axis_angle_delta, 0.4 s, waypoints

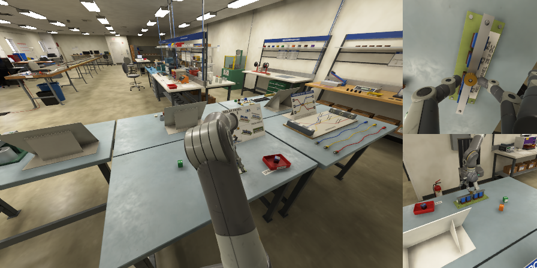R 609 -86 100, 0 0 -100, -88 -48 1, 36, tips 0 -31 175, 30 123 159, 0 28 178, -30 124 158. Base. Camera 28 143 696, 83 -13 -54, -15 -99 0

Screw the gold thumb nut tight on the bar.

position: 0.0 0.0 0.1; rotation: 0.01 0.00 1.00 50.1; gripper: 3.7; thumb: 0.0 0.0 0.0; index: 0.0 0.1 -0.2; middle: 0.0 0.0 0.0; ring: 0.0 0.1 -0.1
base: 0.1 0.0 0.0
